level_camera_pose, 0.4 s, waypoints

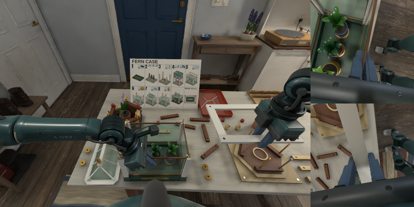R 330 389 261, 0 100 -1, 0 -1 -100, 26. L -10 485 237, 49 87 1, 0 1 -100, 4. Base. Head 0 42. Camera 634, 0 67 74, 100 0 0
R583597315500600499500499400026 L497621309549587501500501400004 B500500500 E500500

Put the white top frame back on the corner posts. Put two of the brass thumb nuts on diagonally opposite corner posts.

R583597315500600500500500400018 L497622309548588500500500400026
